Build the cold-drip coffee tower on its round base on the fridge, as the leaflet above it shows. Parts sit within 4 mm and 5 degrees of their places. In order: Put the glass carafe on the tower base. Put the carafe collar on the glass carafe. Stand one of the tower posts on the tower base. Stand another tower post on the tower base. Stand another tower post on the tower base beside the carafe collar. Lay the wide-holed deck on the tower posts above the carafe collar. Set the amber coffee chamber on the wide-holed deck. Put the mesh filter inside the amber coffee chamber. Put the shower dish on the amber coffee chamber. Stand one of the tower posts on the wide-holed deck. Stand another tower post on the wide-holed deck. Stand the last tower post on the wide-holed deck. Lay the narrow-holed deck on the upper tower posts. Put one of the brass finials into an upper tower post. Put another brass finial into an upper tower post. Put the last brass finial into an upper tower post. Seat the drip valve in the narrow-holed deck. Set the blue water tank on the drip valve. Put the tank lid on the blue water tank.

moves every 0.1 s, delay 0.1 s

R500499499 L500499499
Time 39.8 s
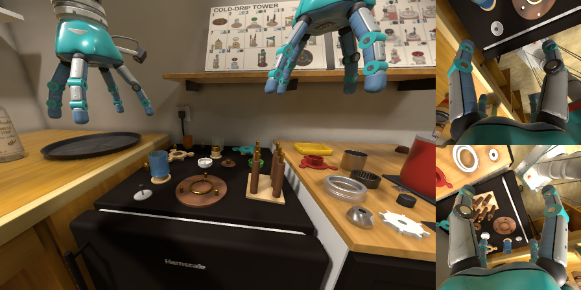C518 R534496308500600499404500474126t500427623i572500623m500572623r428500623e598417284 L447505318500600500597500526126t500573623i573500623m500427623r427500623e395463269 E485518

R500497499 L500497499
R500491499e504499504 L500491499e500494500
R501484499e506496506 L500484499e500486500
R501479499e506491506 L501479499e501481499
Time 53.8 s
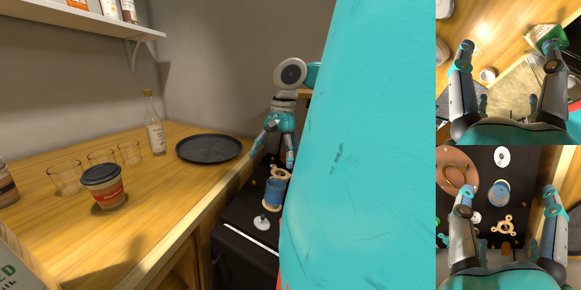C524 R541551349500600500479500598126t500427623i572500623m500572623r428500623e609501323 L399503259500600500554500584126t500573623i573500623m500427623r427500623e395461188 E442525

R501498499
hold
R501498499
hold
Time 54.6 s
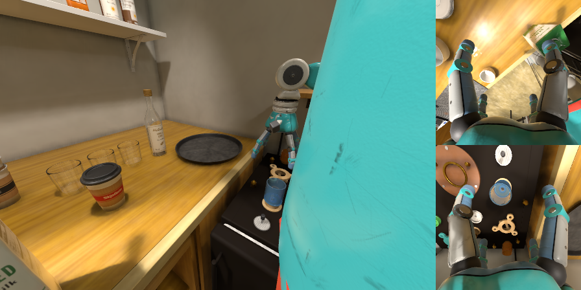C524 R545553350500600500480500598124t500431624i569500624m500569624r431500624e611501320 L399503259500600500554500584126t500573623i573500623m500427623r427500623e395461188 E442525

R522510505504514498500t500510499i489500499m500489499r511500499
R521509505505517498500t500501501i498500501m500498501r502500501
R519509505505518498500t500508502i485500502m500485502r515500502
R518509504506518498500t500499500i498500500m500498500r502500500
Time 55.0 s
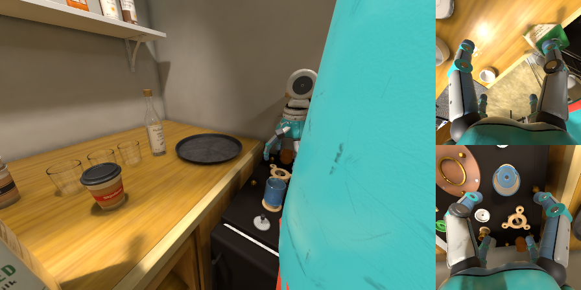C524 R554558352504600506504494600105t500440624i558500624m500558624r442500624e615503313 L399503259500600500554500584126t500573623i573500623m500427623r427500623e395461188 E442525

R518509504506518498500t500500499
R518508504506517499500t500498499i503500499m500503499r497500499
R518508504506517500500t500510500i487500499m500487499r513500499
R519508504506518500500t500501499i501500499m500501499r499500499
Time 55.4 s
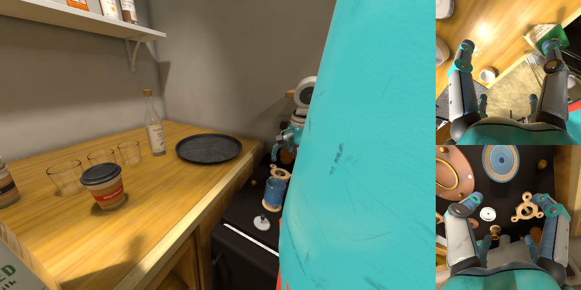C524 R562562354508599513531485594097t500443624i553500624m500554624r447500624e617506305 L399503259500600500554500584126t500573623i573500623m500427623r427500623e395461188 E442525

R519508504506518499500t500499499i504500499m500504499r496500499
R519509504506517500500
R518509504507517500500
R518508504507517500500
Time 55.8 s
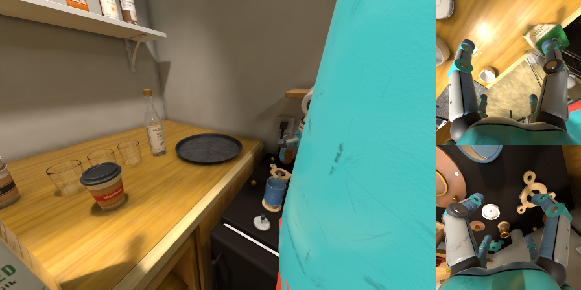C524 R570566356512597519552478583101t500442623i556500623m500556623r444500623e617509300 L399503259500600500554500584126t500573623i573500623m500427623r427500623e395461188 E442525

R519508504507517501500
R519508505507517502500
R518509504508517502500
R518509504508517501500
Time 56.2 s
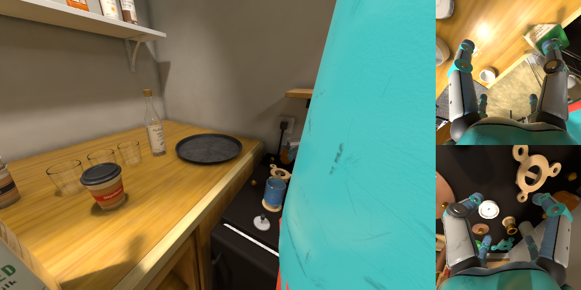C524 R578569358516595525572471563102t500442623i557500623m500557623r443500623e617513292 L399502259500600500554500584126t500573623i573500623m500427623r427500623e395461188 E442525

R518508504508516502500
R518508504508516502500
R519509504508516502500
R518509505508516503500e494510486
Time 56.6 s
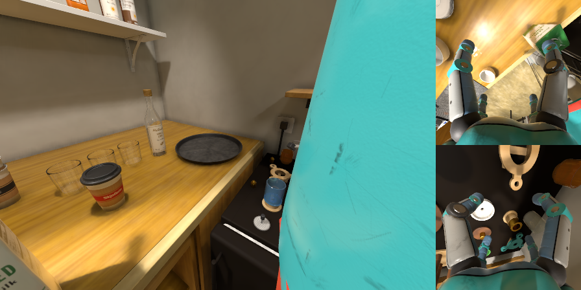C524 R586574360521592532586467539102t500442623i557500623m500557623r443500623e615519284 L399502259500600500554500584126t500573623i573500623m500427623r427500623e395461188 E442525

R519509505508516503500e494509487
R525512506507512503500
R531515508505508502500
R532515508
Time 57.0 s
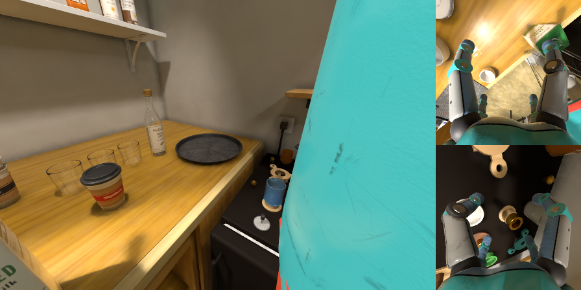C524 R596579363524590537593468517102t500442623i557500623m500557623r443500623e612523278 L399503259500600500554500584126t500573623i573500623m500427623r427500623e395461188 E442525

R526512507501501500500
R515506504
hold
hold
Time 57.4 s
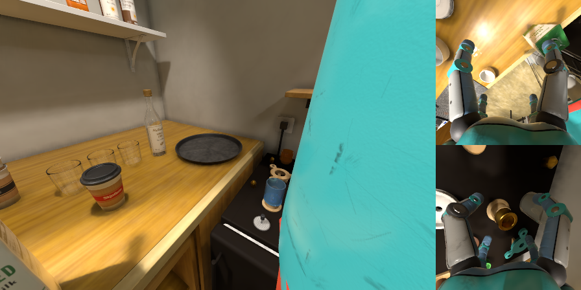C524 R605584366525589538594468514102t500442623i557500623m500557623r443500623e612523278 L399503259500600500554500584126t500573623i573500623m500427623r427500623e395461188 E442525

hold
L501498500
R500494500e490507495 L501493500e500495500
R500486500e478512491 L500485500e500487500
R499479499e473509491 L500479499e500481500
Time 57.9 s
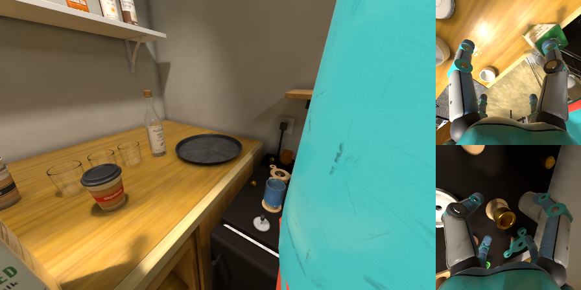C524 R605583366525589538594468515102t500442623i557500623m500557623r443500623e611526277 L399502259500600500554500584126t500573623i573500623m500427623r427500623e395461188 E442525

R500477499e474504494 L500477499e500480500
R500480500e474502496 L500479500e500481500
R500486500e474505498 L501486500e500486500
Re478509499
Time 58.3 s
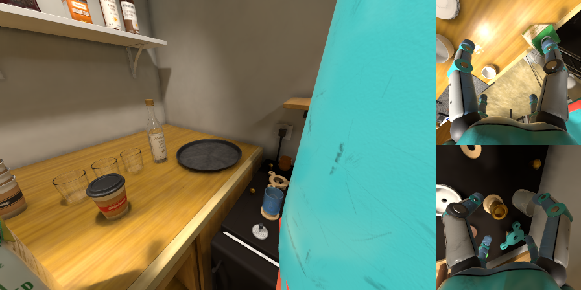C524 R605584366525589538594468515102t500442623i557500623m500557623r443500623e597538274 L399503259500600501554500584126t500573623i573500623m500427623r427500623e395461188 E442525

hold
hold
hold
hold
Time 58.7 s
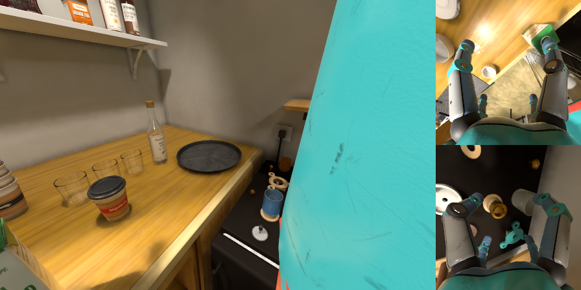C524 R605584366525589538594468515102t500442623i557500623m500557623r443500623e594540273 L399503259500600500554500584126t500573623i573500623m500427623r427500623e395461188 E442525

R504501505
R508504511500500501500
R510507515
R511509516
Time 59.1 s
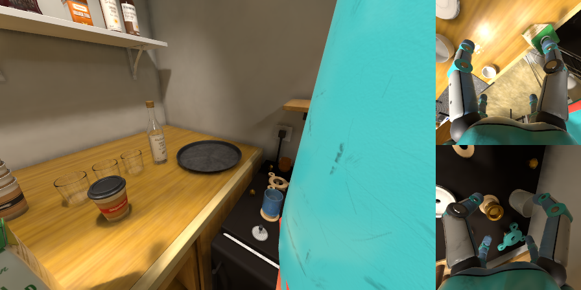C524 R608586370524589538594469515102t500442623i557500623m500557623r443500623e595540278 L399503259500600500554500584126t500573623i573500623m500427623r427500623e395461188 E442525

R511511516
R511512515
R510512516
R510512515
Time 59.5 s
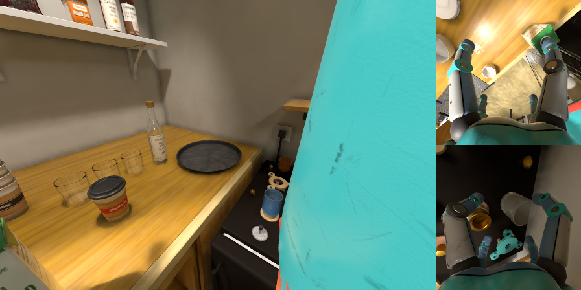C524 R613592377524589538594469514102t500442623i557500623m500557623r443500623e594540285 L399503259500600500554500584126t500573623i573500623m500427623r427500623e395461188 E442525

R510511515
R510511514
R508508511
R505505508
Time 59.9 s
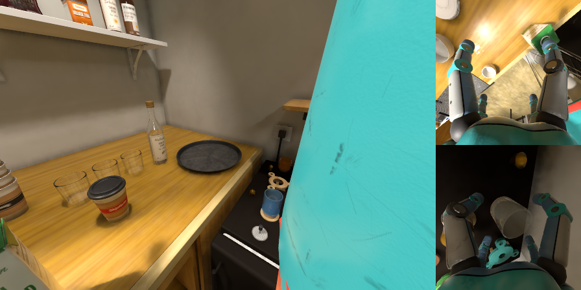C524 R616597383524589538594469515102t500442623i557500623m500557623r443500623e594539291 L399503259500600500554500584126t500573623i573500623m500427623r427500623e395461188 E442525

R503502504
R501500501
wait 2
Rt500511500i491500500m500491500r509500500
Rt500515500i487500500m500487500r513500500
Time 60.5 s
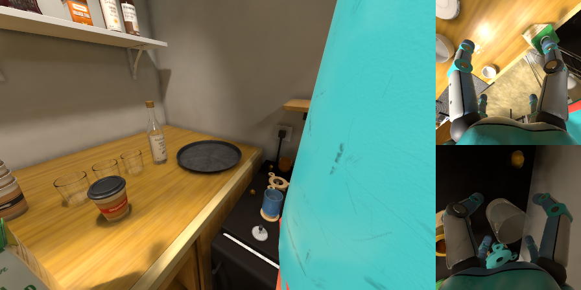C524 R617598384524589538594469514102t500442623i557500623m500557623r443500623e593539293 L399503259500600500554500584126t500573623i573500623m500427623r427500623e395461188 E442525

Ri487500500m500487500r513500500
Rt500506500i488500500m500488500r512500500
Rt500502500i488500500m500488500r512500500
Rt500502500i488500500m500488500r512500500
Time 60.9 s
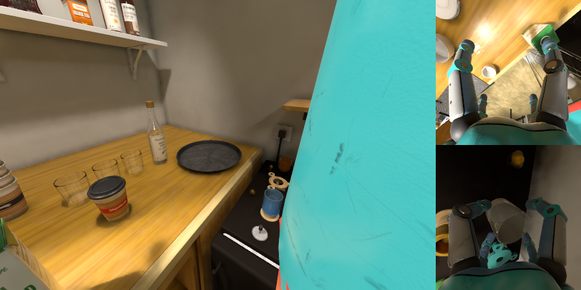C524 R617598384524589538594469514072t500456623i542500623m500542623r458500623e593539293 L399503259500600500554500584126t500573623i573500623m500427623r427500623e395461188 E442525

Rt500507500i488500500m500488500r512500500
Rt500512500i499500500m500490500r510500500
Rt500512500i501500500m500501500r499500500
Ri498500499m500498499r502500499
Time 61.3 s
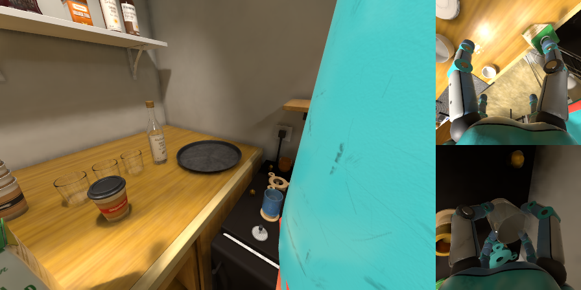C524 R617598384524589538594468514059t500463623i536500624m500535624r465500624e594539293 L399503259500600500554500584126t500573623i573500623m500427623r427500623e395461188 E442525

Rt500502499i489500498m500490497r509500498
Rt500504498i483500496m500481495r516500496
Rt500508497i481501495m500478494r519501494
Ri482501495m500481494r518501494
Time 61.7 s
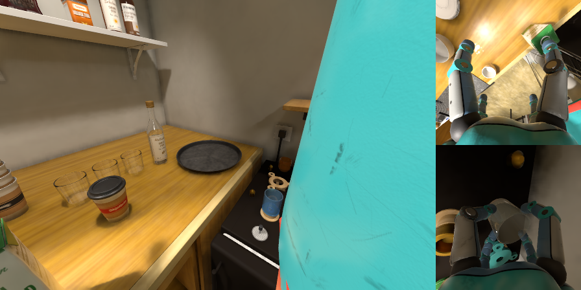C524 R617598384524589538594469515057t500465623i535500623m500535623r465500623e594539293 L399503259500600500554500584126t500573623i573500623m500427623r427500623e395461188 E442525

Ri482501495r518501495
Ri482501495m500482495r517501495
Ri482501495r517501495
Ri482501495r517501495
hold
Ri482501495r517501495e494504501
Ri482501495r517501495e484511502
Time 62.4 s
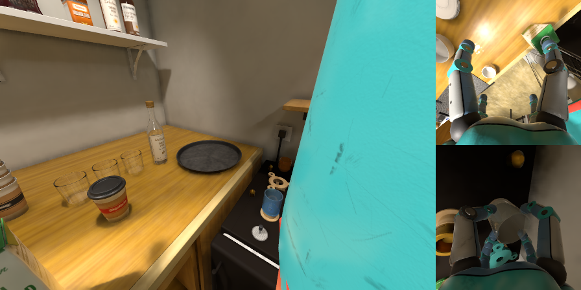C524 R617598384524589538594469515055t500465623i535500623m500534623r466500623e594539293 L399503259500600500554500584126t500573623i573500623m500427623r427500623e395461188 E442525

R500499500i482502495r517502495e476515503
Ri482502495r517502495e473514505
Ri482502495r517502495e472512507
Ri482502495r517502495e472511509
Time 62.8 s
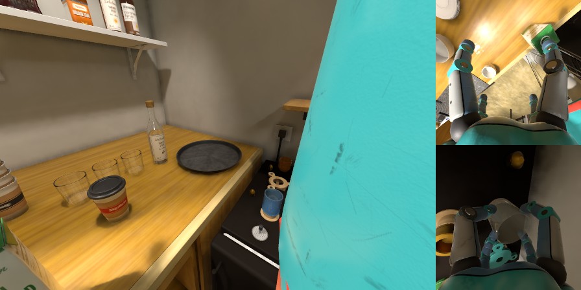C524 R617598384524589538594469515055t500465623i535500623m500534623r466500623e585544295 L399503259500600500554500584126t500573623i573500623m500427623r427500623e395461188 E442525

Ri482502495r517502495e472510510
Ri482502495r517502495e478506509
Ri482502495r517502495
Ri482502495r517502495
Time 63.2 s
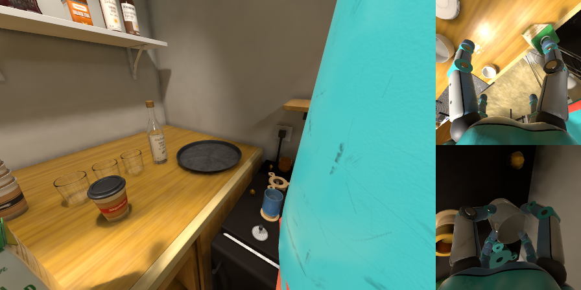C524 R617598384524589538594469515055t500465623i535500623m500534623r466500623e573548299 L399503259500600500554500584126t500573623i573500623m500427623r427500623e395461188 E442525

Ri482502495r517502495
Ri482503495r517503495
R500499500i482503495r517503495
R499495500i482503495r517503495
